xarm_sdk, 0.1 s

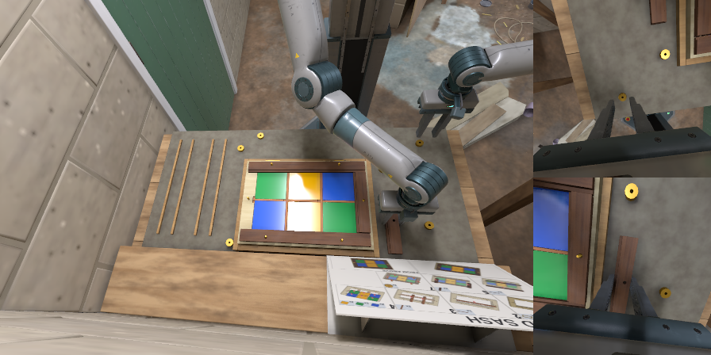R 598 78 36, 0 0 -100, 0 100 0, 37. L 329 197 97, 0 0 -100, 0 -100 0, 35. Base. Camera 880 -162 881, -44 -15 -89, -8 99 -13
right.set_servo_cartesian([598.4, 77.8, 35.7, -179.9, -0.1, 179.9])
right.set_gripper_position(245)
left.set_servo_cartesian([329.1, 196.9, 96.6, 179.9, 0.1, -0.2])
left.set_gripper_position(231)
base.move(0.0, 0.0, 0.0)

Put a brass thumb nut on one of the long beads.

right.set_servo_cartesian([598.1, 77.0, 40.5, -180.0, -0.1, 180.0])
right.set_gripper_position(178)
left.set_servo_cartesian([329.0, 196.8, 96.6, 180.0, 0.1, -0.2])
base.move(0.1, 0.0, 0.0)
